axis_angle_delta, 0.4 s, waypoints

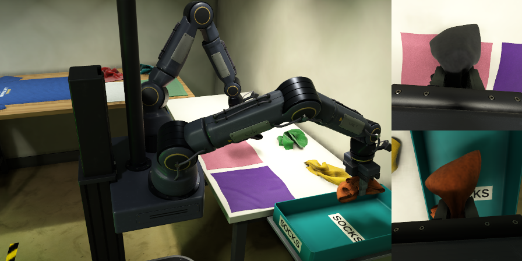R 652 -272 904, 17 0 -99, 0 -100 0, 20. L 457 212 906, 30 0 -95, 0 -100 0, 30. Base. Camera -120 -1005 1568, 25 86 -44, 96 -28 1

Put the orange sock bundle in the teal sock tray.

right position: 4.2 -3.0 -2.8; rotation: -0.08 -1.00 -0.02 1.9; gripper: 1.8
left position: 0.0 -4.1 0.1; rotation: -0.89 -0.12 -0.44 0.1; gripper: 3.0
base: 0.0 0.0 0.0
